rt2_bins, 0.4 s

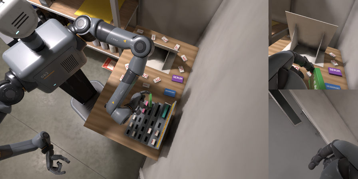R 421 -369 115, 87 44 -21, 47 -87 14, 23, tips 16 19 123, 26 74 125, 6 44 75, -13 40 67. L 510 229 205, 53 54 -65, 74 -67 5, 50, tips 16 -1 124, 28 -91 126, 6 -45 63, -14 -42 56. Base. Camera 614 0 1145, -21 22 -95, 72 69 0

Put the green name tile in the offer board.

0 128 128 128 128 128 128 192 128 128 128 128 128 128 128 128 128 128 128 128 162 127 123 133 114 70 161 128 128 128 128 128 128 128 128 128 128 128 128 128 128 128
